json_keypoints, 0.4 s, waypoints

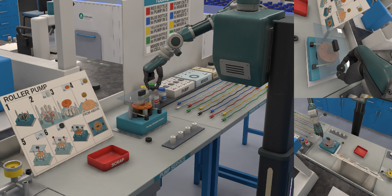R 544 -173 164, -1 -1 -100, 64 77 -1, 10, tips 15 29 124, 15 64 124, 7 45 62, -10 43 56, -22 42 51. Base. Camera -528 1342 768, 56 -76 -33, -81 -59 0
{"arm": {"points": [544.6, -171.7, 283.6, 534.1, -184.7, 163.8, 553.4, -161.4, 163.4], "thumb": [15.3, 29.4, 124.1], "index": [15.1, 64.4, 124.5], "middle": [6.7, 44.9, 62.3], "ring": [-10.3, 42.6, 55.9], "little": [-21.9, 41.7, 50.8]}, "base": [0.0, 0.0, 0.000]}

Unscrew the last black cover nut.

{"arm": {"points": [545.1, -170.4, 282.1, 542.3, -181.7, 162.2, 544.4, -161.9, 162.0], "thumb": [16.5, 44.6, 119.7], "index": [17.0, 52.3, 121.0], "middle": [6.8, 45.0, 62.2], "ring": [-10.3, 43.6, 55.4], "little": [-21.2, 40.9, 51.3]}, "base": [0.1, 0.1, 0.000]}
